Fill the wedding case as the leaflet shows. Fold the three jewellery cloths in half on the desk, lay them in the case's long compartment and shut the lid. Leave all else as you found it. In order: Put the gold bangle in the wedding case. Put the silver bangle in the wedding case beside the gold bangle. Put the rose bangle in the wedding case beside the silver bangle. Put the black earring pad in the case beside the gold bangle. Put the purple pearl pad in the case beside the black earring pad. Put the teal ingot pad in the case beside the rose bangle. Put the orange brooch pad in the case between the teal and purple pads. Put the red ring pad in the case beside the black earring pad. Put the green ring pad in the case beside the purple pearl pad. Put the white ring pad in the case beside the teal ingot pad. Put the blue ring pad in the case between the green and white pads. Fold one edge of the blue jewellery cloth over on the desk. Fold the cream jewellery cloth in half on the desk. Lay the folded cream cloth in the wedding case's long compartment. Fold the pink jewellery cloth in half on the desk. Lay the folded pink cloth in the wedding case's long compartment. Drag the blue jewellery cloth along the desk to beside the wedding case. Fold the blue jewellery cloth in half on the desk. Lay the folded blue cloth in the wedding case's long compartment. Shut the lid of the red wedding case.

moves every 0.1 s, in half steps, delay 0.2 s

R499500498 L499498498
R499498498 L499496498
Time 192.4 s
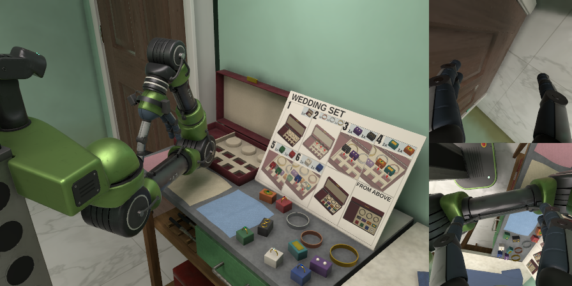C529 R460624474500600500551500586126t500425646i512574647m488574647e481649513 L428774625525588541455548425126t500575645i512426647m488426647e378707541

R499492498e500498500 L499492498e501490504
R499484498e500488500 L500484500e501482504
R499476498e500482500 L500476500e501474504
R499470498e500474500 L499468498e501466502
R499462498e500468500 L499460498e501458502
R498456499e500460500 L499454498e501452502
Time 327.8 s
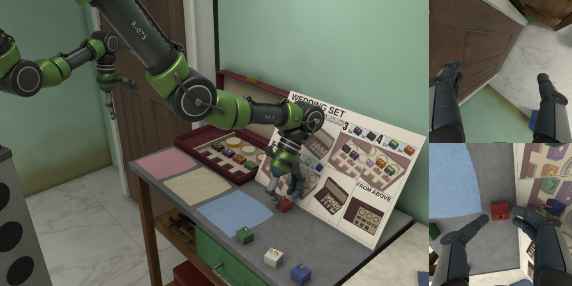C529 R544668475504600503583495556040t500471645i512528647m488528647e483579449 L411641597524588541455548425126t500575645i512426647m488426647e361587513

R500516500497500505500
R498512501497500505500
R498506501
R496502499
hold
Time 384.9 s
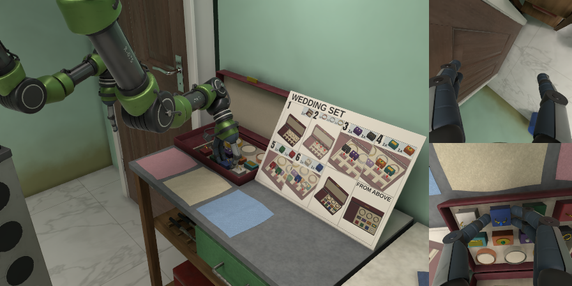C529 R505671529500600500439500579035t500474645i512526647m488526647e457595466 L411653597525588541455548425126t500575645i512426647m488426647e361599513

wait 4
R499494498
R499488498
R499476498
R498466499
R498452499
R499444496500502500500
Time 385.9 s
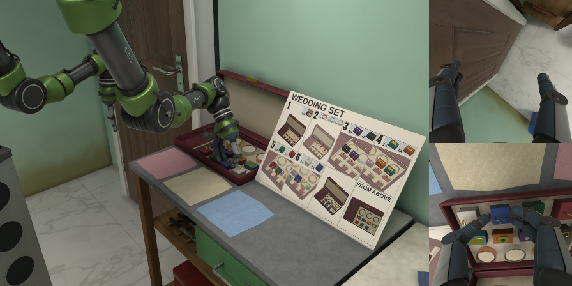C529 R505669529500600500439500579037t500472645i512527647m488526647e457595466 L411653597525588541455548425126t500575645i512426647m488426647e361599513

R502450491502510501500
R506464484507518504500
R509482477512526507500
R509492473517532508500
R509498471519536510500
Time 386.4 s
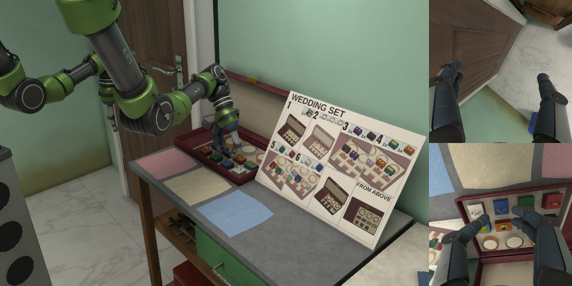C529 R505660528499600501441499581037t500472645i512527647m488526647e457596464 L411653597525588541455548425126t500575645i512426647m488426647e361599513

R511498470519536510500
R510500468519536510500
R508500469519536508500
R507500469518538506500
R507500469517538504500
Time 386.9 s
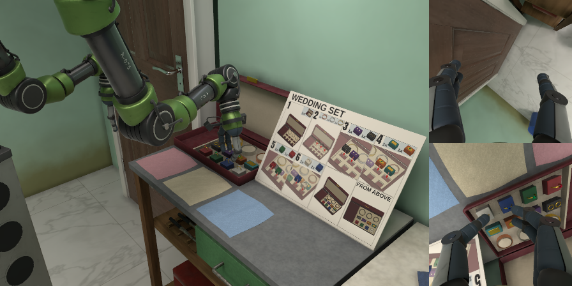C529 R508658522495598517466483592037t500472645i512527647m488526647e457599457 L411653597525588541455548425126t500575645i512426647m488426647e361599513

R507500469517538502500
R507498471519538501500
R507498471519538501500
R507500471519538501500
R505500470516538500500
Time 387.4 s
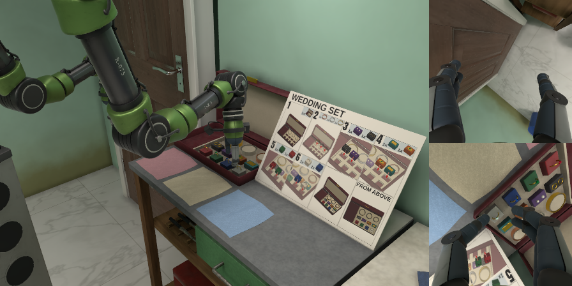C529 R510658516499595531495469595037t500472645i512527647m488526647e455602448 L411653597525588541455548425126t500575645i512426647m488426647e361599513

R503500470514538498500
R503500472514540496500
R503500472514540496500
R501500471512540497500
R501500473511540495500
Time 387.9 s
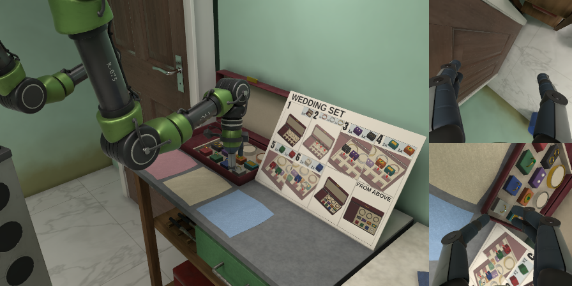C529 R512658510511590542522457588037t500472645i512527647m488527647e449603440 L411653597525588541455548425126t500575645i512426647m488426647e361599513

R501500473509540496500
R501500473507540496500
R501500473507540496500
R501500473505542497500
R499500473503542497500
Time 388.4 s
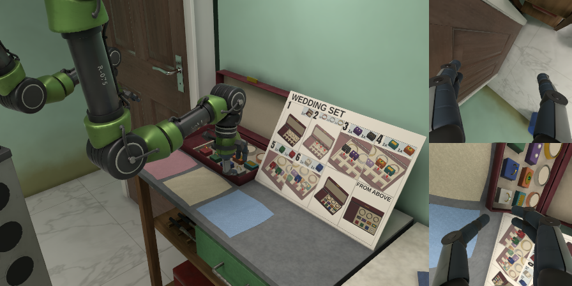C529 R513659504527586543546450573037t500472645i512527647m488527647e443604433 L411653597525588541455548425126t500575645i512426647m488426647e361599513

R499500473503542497500
R500500475501542498500
R498502476502542499500
R498500476501540502500
R498500476499540502500
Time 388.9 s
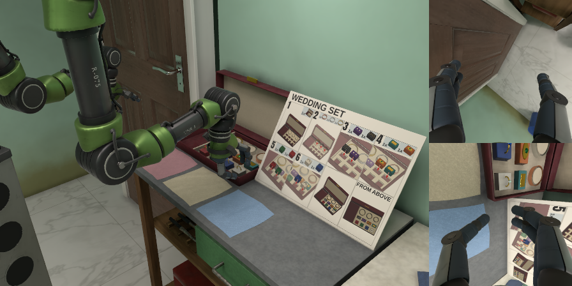C529 R513659499542584534565446554037t500472645i512527647m488526647e439605429 L411653597525588541455548425126t500575645i512426647m488426647e361599513

R500500475497542505500
R498500478497542505500
R498500478498542507500
R498500478500540508500
R498500478499540511500
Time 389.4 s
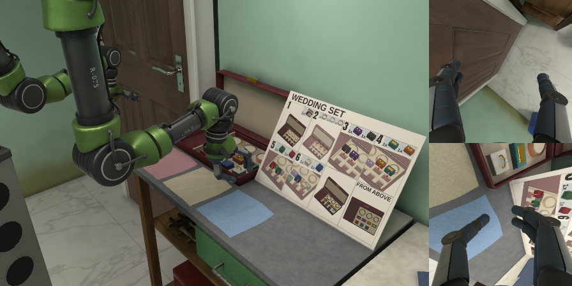C529 R513659494548585520579448533037t500472645i512527647m488526647e438605428 L411653597525588541455548425126t500575645i512426647m488426647e361599513

R498500478499540511500
R496500478499540513500
R496502478499540513500
R496502478502540514500
R496502478502538514500
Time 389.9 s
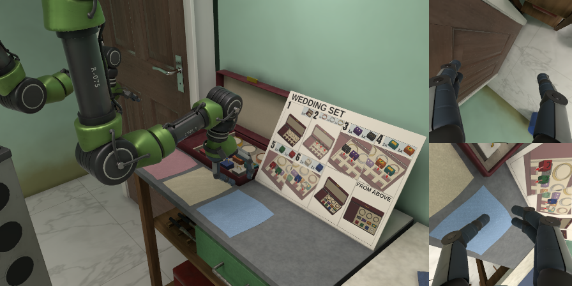C529 R513660488545589503589455505037t500472645i512527647m488527647e439605429 L411653597525588541455548425126t500575645i512426647m488426647e361599513

R497500480504538515500
R497500480505538517500
R497500480505538517500
R496500478505538517500
R494500479506538517500
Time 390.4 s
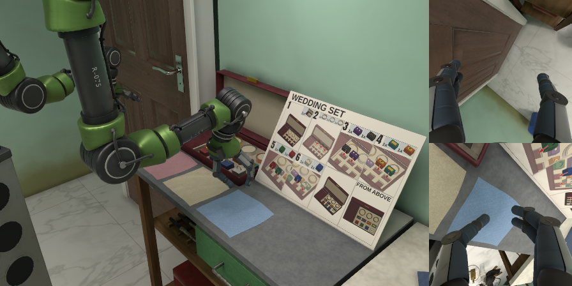C529 R512660484533594492591466476037t500472645i512527647m488527647e441605431 L411653597525588541455548425126t500575645i512426647m488426647e361599513

R494500479508536516500
R495502481510536516500
R493502481510536516500
R493502479512536515500
R493502479512536515500
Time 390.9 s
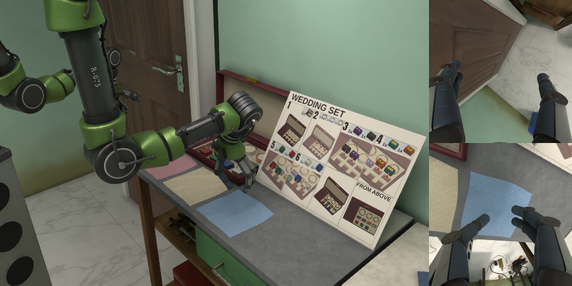C529 R511661479518598490584480450037t500472645i512527647m488527647e442605431 L411653597525588541455548425126t500575645i512426647m488426647e361599513

R493500481514536515500
R494502483512532513500
R494508485511526512500
R495514487508520508500
R496524493
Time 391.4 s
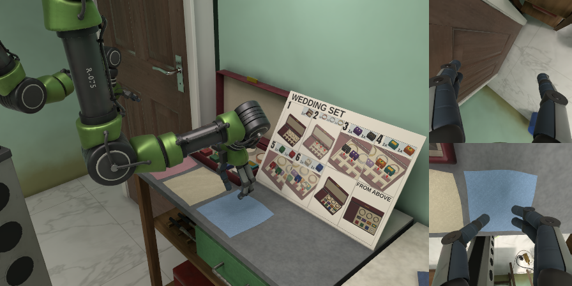C529 R509661475504600497568495427037t500472645i512527647m488527647e440605430 L411653597525588541455548425126t500575645i512426647m488426647e361599513

R497530495501506502500
R499526498500502500500
R499518498
hold
R498504499
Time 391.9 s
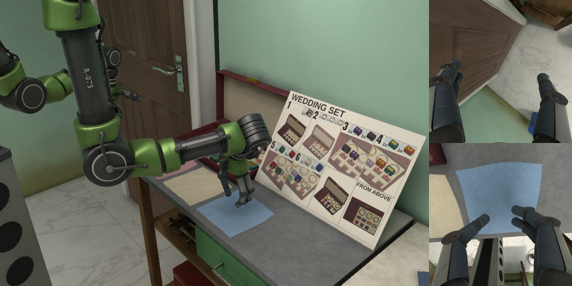C529 R509666474500600500561500421037t500472645i512527647m488527647e439605429 L411653597524588541455548425126t500575645i512426647m488426647e361599513

hold
hold
hold
Rt500496500i500503500m500504500
R500504500t500493500i500506500m500507500
R500508500500502500500m500506500
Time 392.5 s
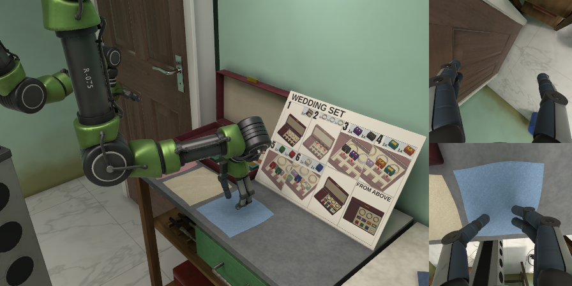C529 R509668474500600500561500421037t500472645i512527647m488527647e439605429 L411653597525588541455548425126t500575645i512426647m488426647e361599513

R500512500t500497500
R499512498500504500500
R499512498
R499512498500504500500
R499512498500504500500
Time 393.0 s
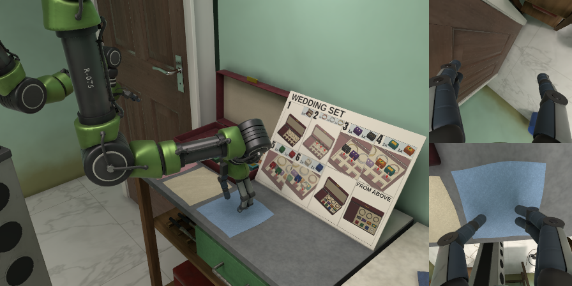C529 R509670474500600500560500420050t500466645i512533647m488533647e439605429 L411653597524588541455548425126t500575645i512426647m488426647e361599513

R499512498
R499514498
R498514501
R498512501
R498512499
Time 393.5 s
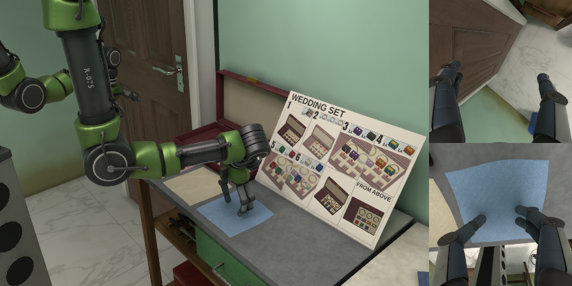C529 R509673474500600500558500419050t500466645i512533647m488533647e439605429 L411653597524588541455548425126t500575645i512426647m488426647e361599513

R499510498
hold
hold
hold
Ri500501500
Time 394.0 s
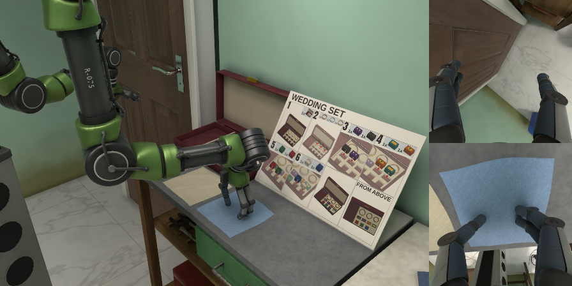C529 R509675474500600500558500419050t500466645i512533647m488533647e440605430 L411653597525588541455548425126t500575645i512426647m488426647e361599513

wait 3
R498498499
hold
R499502498
R499504498
R499504498
hold
R500506500
hold
hold
Rt500501500i500499500m500499500
R499504498t500505500i500495500m500495500
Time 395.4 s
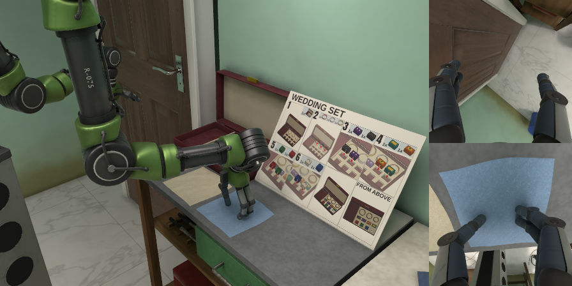C529 R509675474500600500558500419050t500466645i512533647m488533647e440605430 L411653597525588541455548425126t500575645i512426647m488426647e361599513

hold
Rm500495500
Rt500505500i500495500m500495500
Rt500505500m500495500
Rt500505500i500495500m500495500
Rt500505500i500495500m500495500
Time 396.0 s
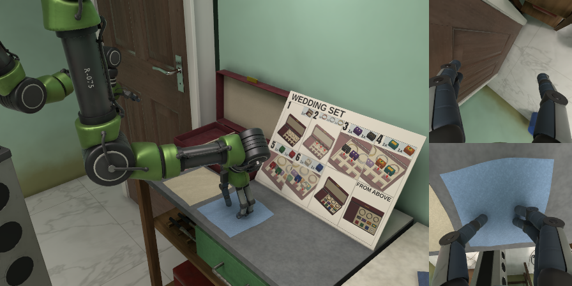C529 R509675474500600500558500419043t500469646i512532647m488527647e440605430 L411653597525588541455548425126t500575645i512426647m488426647e361599513

Rt500501500m500495500
R498504499i500498500m500495500
R498504499500500500500i500499500m500495500
Rm500495500
Rm500495500
